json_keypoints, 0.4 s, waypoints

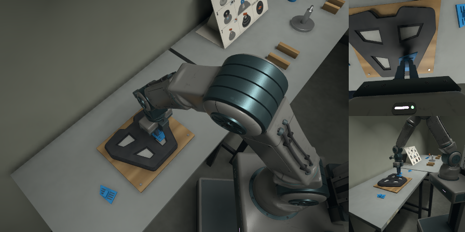R 449 -199 87, 0 0 -100, -63 -78 0, 11. Base. Camera 367 167 843, 3 -49 -87, -100 -5 -1
{"arm": {"points": [449.8, -198.7, 206.9, 458.9, -186.7, 86.9, 439.5, -210.5, 86.9]}, "base": [0.0, 0.0, 0.000]}

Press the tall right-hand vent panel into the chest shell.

{"arm": {"points": [443.2, -192.9, 192.1, 448.9, -185.0, 72.1, 436.3, -200.5, 72.1]}, "base": [0.3, 0.0, 0.000]}
